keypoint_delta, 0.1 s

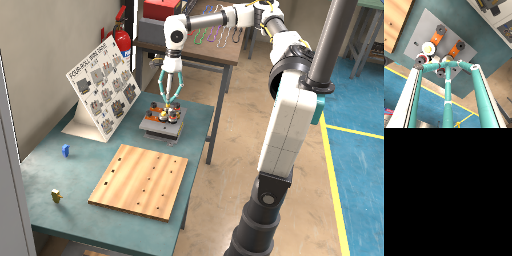R 1 791 1311, 0 100 0, 8 0 100, 0, tips 0 -5 200, 5 3 201, -6 4 200. Camera 918, 7 57 82, 99 -12 0

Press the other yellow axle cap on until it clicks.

R500501501t500507498i492495497m506496497
